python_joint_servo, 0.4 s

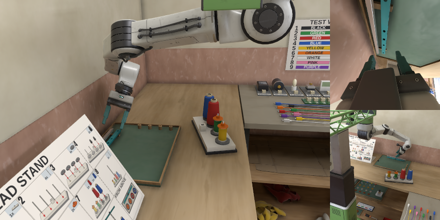R joints 3 84 116 62 -73 -93 2, 838 -197 102, 20 57 -80, -92 -18 -36, 60. Torso joints 558. Base. Camera 426 712 548, 20 -90 -38, -98 -20 -4
arm.servo_j([0.059, 1.469, 2.030, 1.088, -1.268, -1.615, 0.038])
arm.gripper.move(0.060)
torso.move(0.558)
base.move(0.000, 0.000, 0.000)

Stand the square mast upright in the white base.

arm.servo_j([0.097, 1.412, 2.076, 0.931, -1.176, -1.529, 0.266])
